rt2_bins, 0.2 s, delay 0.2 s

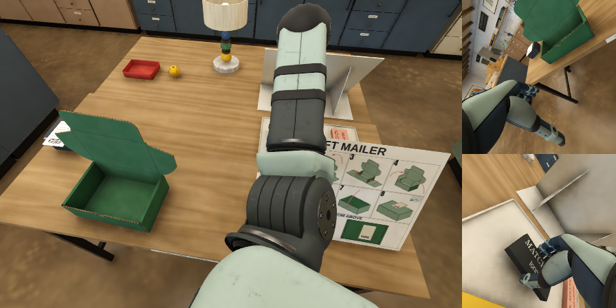R 150 -677 34, -10 -3 -99, 23 -97 0, 44, tips 14 8 105, 17 66 105, 3 64 105, -10 63 102. L 416 180 162, 10 3 -99, -81 59 -7, 81, tips 13 11 103, 18 -89 104, 3 -89 105, -10 -90 102. Base. Head -61 53. Camera 88 -67 665, 29 -52 -80, -88 -48 0

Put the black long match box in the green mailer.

0 129 128 129 128 128 128 163 128 128 128 128 128 128 128 128 128 128 128 128 128 128 128 128 128 128 0 128 128 128 128 128 128 128 128 128 128 128 128 128 128 128 128 128
